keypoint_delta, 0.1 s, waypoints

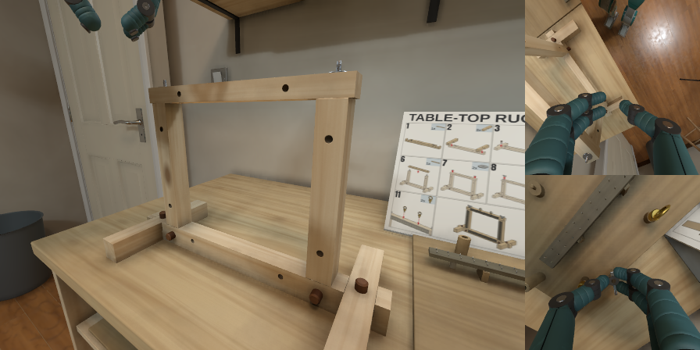R 718 210 183, -2 100 4, -28 -5 96, 6, tips 0 -13 145, 12 9 146, -12 11 146. L -152 -92 265, -1 100 0, -91 -1 -41, 18, tips 0 18 145, 12 -17 146, -12 -16 147. Base. Head 0 15. Camera 266, 0 27 96, 100 0 0

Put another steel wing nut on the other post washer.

R499429499499500505502500493t500505498i500497499m500496499 L500500500496500498504500501t500500500i500500500m500500500 B500500500 E496502
